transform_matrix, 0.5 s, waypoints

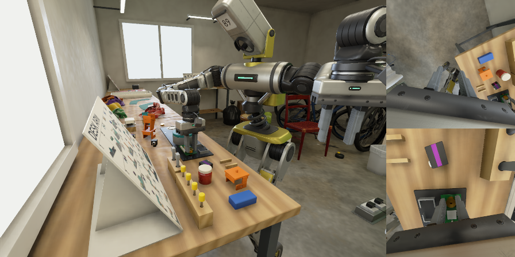R 380 -48 43, 0 0 -100, 99 -13 0, 23. L 328 391 209, 0 0 -100, 53 -85 0, 38. Base. Camera 796 471 352, -60 -73 -32, -77 64 -1
right matrix: 0.125 0.992 0.002 0.380 0.992 -0.125 0.003 -0.048 0.004 0.002 -1.000 0.043; gripper: 0.023
left matrix: 0.847 0.532 -0.005 0.328 0.532 -0.847 0.001 0.391 -0.003 -0.004 -1.000 0.209; gripper: 0.038
base: 0.000 0.000 0.000

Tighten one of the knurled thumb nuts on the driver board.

right matrix: 0.835 0.551 0.004 0.385 0.551 -0.835 0.007 -0.051 0.007 -0.004 -1.000 0.043; gripper: 0.037
left matrix: 0.847 0.532 -0.004 0.328 0.532 -0.847 0.001 0.391 -0.003 -0.003 -1.000 0.209
